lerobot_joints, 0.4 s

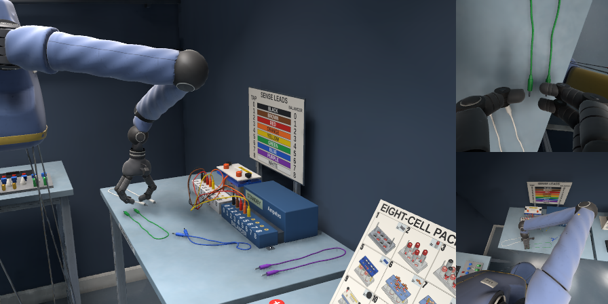R joints 83 31 -119 125 -64 -18 -10, 463 -109 46, -10 2 -99, -98 -16 10, 23, tips 0 -23 158, 15 22 160, -15 22 160. Torso joints 931. Base. Camera 89 -1854 690, 39 89 -25, 91 -41 -2
{"j1.pos": 82.7, "j2.pos": 31.4, "j3.pos": -119.2, "j4.pos": 125.0, "j5.pos": -64.4, "j6.pos": -17.9, "j7.pos": -9.7, "grip.pos": 15, "thumb_x.pos": 0.0, "thumb_y.pos": -23.3, "thumb_z.pos": 158.4, "index_x.pos": 15.2, "index_y.pos": 21.8, "index_z.pos": 160.1, "middle_x.pos": -15.2, "middle_y.pos": 21.8, "middle_z.pos": 160.2, "t1.pos": 930.7, "forward.pos": 0.0, "left.pos": 0.0, "turn_left.pos": 0.0}

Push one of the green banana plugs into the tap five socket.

{"j1.pos": 79.9, "j2.pos": 32.3, "j3.pos": -120.3, "j4.pos": 122.2, "j5.pos": -62.6, "j6.pos": -19.4, "j7.pos": -13.8, "grip.pos": 15, "thumb_x.pos": 0.0, "thumb_y.pos": -23.3, "thumb_z.pos": 159.1, "index_x.pos": 15.2, "index_y.pos": 21.8, "index_z.pos": 160.4, "middle_x.pos": -15.2, "middle_y.pos": 22.5, "middle_z.pos": 160.3, "t1.pos": 930.7, "forward.pos": 0.0, "left.pos": 0.0, "turn_left.pos": 0.0}
